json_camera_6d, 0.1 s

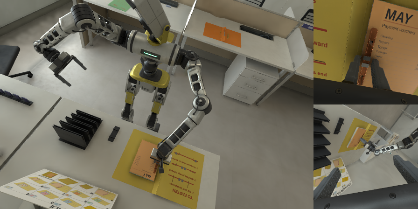R -422 -149 924, 70 67 24, 70 -71 -7, 110. L 7 341 1045, -17 57 80, -94 -35 5, 24. Base. Camera 1064, 17 -57 -80
{"right": {"position": [-0.422, -0.149, 0.924], "rotation": [-0.124, -0.216, 0.969, 0.704, -0.707, -0.068], "gripper": 0.110}, "left": {"position": [0.007, 0.341, 1.045], "rotation": [-0.307, 0.745, -0.592, -0.936, -0.348, 0.048], "gripper": 0.024}, "base": [0.000, 0.000, 0.000]}

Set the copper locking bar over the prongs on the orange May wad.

{"right": {"position": [-0.422, -0.149, 0.924], "rotation": [-0.124, -0.215, 0.969, 0.704, -0.707, -0.067], "gripper": 0.110}, "left": {"position": [0.009, 0.335, 1.035], "rotation": [-0.291, 0.750, -0.594, -0.942, -0.334, 0.038], "gripper": 0.024}, "base": [0.000, 0.000, 0.000]}
